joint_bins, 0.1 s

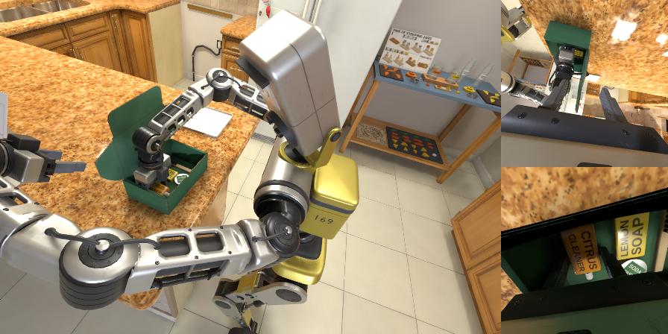R joints 104 2 -110 80 -72 74 -100, 440 47 15, 0 0 -100, -12 -99 0, 58. L joints 114 41 -105 52 -27 95 -79, 530 211 252, -9 -76 -65, 99 -12 0, 60. Torso joints 392. Base. Camera 77 496 677, 11 -71 -69, -95 -28 13

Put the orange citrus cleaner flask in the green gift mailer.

129 128 129 128 129 129 128 149 128 128 128 128 128 128 128 139 128 128 128 128
